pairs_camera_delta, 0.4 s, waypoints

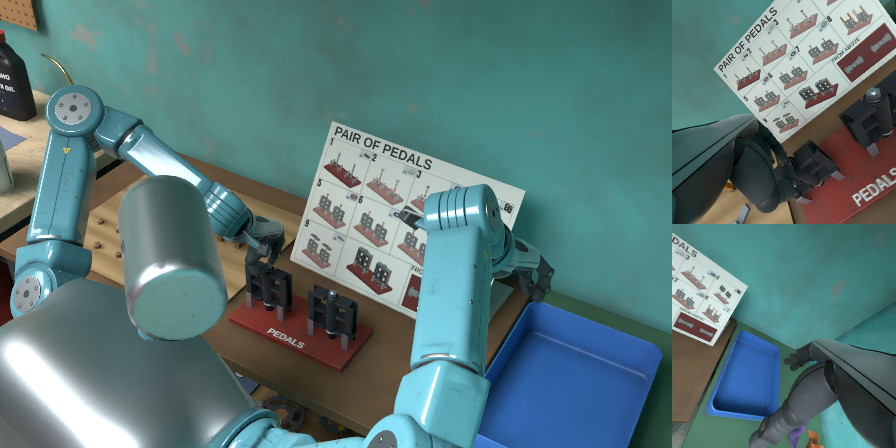R 212 107 1031, -1 80 61, 83 -33 45, 96, tips 15 -12 123, 21 106 124, 4 106 125. L -127 81 1464, -1 79 61, -48 53 -70, 3, tips 18 -33 106, 18 -58 108, 6 -43 70. Base. Camera 1067, 1 -80 -60

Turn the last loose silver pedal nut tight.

R: position x=+0 y=+1 z=+0 rotation rx=+0.1 ry=-0.6 rz=-0.6 thumb thumb_x=+0 thumb_y=+0 thumb_z=+0 | L: position x=+2 y=+0 z=+0 rotation rx=-0.7 ry=+37.3 rz=+28.4 grip=-3 thumb thumb_x=+0 thumb_y=-6 thumb_z=-3 index index_x=+1 index_y=+7 index_z=-3 middle middle_x=+0 middle_y=+0 middle_z=-4 | base forward=+0 left=+1 turn_left=+0.0
